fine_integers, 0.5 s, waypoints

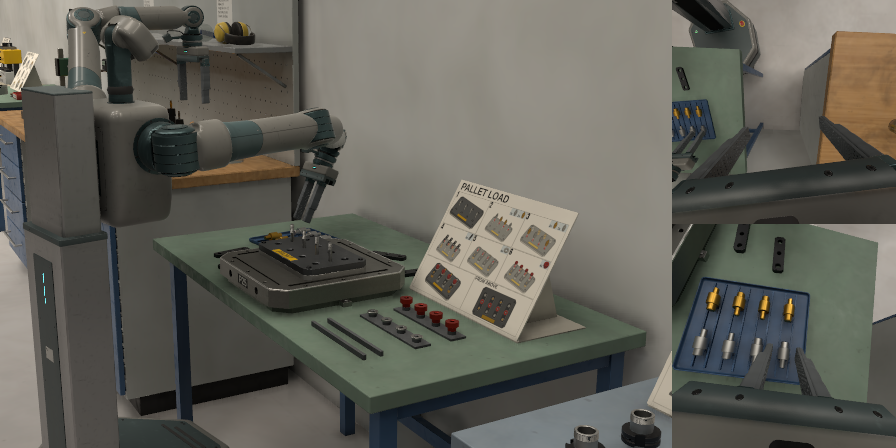R 636 19 63, -43 3 -90, 8 100 0, 42. L 540 469 393, 0 0 -100, 0 100 0, 128. Base. Camera -980 -2135 703, 61 75 -24, 78 -63 0
63629,1863,6324,-1053,-26883,-245,4160,54039,46902,39329,10,-31401,34,12800,0,0,0

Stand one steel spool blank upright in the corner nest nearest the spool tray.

63888,1853,2722,-1053,-26878,-242,4160,54043,46905,39323,11,-31411,18,12800,-1,8,3
